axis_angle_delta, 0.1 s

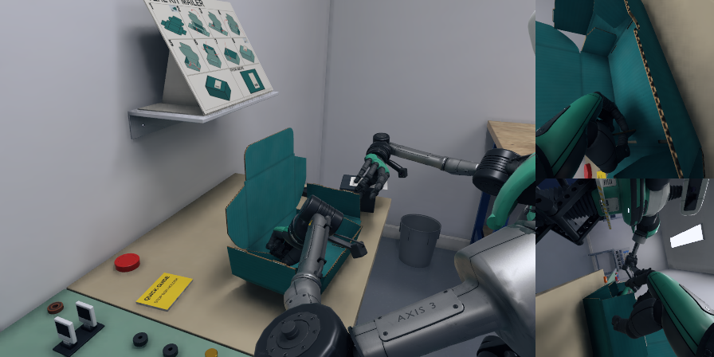R 499 -217 111, 16 76 -63, -73 52 45, 81, tips 18 27 125, 21 105 125, 4 142 112, -13 68 122, -28 70 109. L 514 112 23, 32 38 -87, -60 79 13, 0, tips 11 -35 108, 20 -48 107, 6 -46 63, -10 -43 55, -22 -42 51. Base. Camera 66 636 521, 63 -69 -37, -74 -68 1

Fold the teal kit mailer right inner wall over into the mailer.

right position: -0.5 1.2 -2.0; rotation: 0.25 -0.88 0.41 1.2; gripper: 8.3; thumb: 0.0 0.0 0.0; index: 0.0 0.4 -0.2; middle: 0.0 0.5 -0.3; ring: 0.0 0.0 0.0; little: 0.0 0.0 0.0
left position: 0.1 0.0 -0.1; rotation: -0.94 0.05 -0.34 0.1; gripper: 0.0; thumb: 0.6 -2.5 -2.0; index: 0.3 1.3 -0.8; middle: 0.0 0.1 -0.1; ring: -0.1 0.0 0.1; little: 0.1 0.1 0.1
base: 0.0 0.0 0.0
